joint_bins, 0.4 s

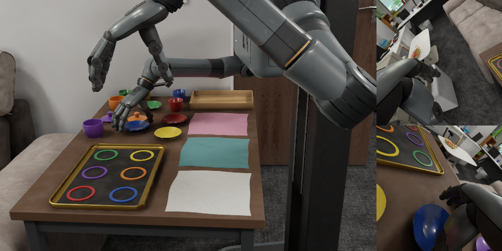R joints -13 31 -10 120 38 -60 -16, 464 -252 23, 5 2 -100, 84 55 5, 96, tips 17 -20 118, 30 112 120, 6 113 121, -19 113 117. L joints -12 66 47 132 78 -96 21, 415 442 389, 0 0 -100, -100 0 0, 96, tips 17 13 122, 29 -106 123, 6 -107 125, -18 -107 121. Torso joints 660. Base. Camera 377 1150 584, -7 -92 -38, -99 9 -4

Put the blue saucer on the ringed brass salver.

126 128 128 127 128 130 126 255 128 128 128 128 128 128 128 128 128 128 128 128 128 128 128 128 128 128 128 255 128 128 128 128 128 128 128 128 128 128 128 128 128 128 128 128
